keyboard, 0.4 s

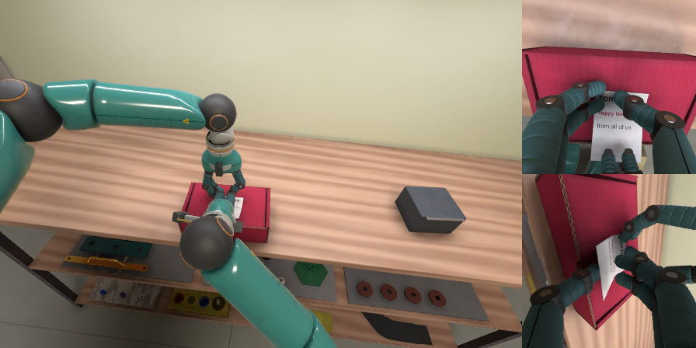R -57 475 352, 0 69 73, 9 -72 68, 14, tips 0 -16 146, 12 15 146, -12 15 146. L -67 493 429, 1 100 1, 100 -1 -5, 8, tips 0 13 146, 12 -11 147, -12 -12 147. Base. Camera 578, 4 70 71, 100 -6 0

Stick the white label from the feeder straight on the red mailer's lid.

R> d1 s2 x1 L> z3
